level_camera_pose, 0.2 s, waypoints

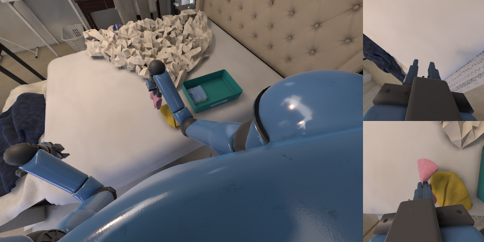R -169 589 523, -25 95 19, 88 14 46, 3. L -612 628 151, -29 93 23, 67 37 -64, 28. Base. Camera 809, 0 88 48, 100 0 0
R458647381475595519588514546003 L347657288471593523567537436028 B500500500

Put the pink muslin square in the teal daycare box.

R467647387475595520588514545000
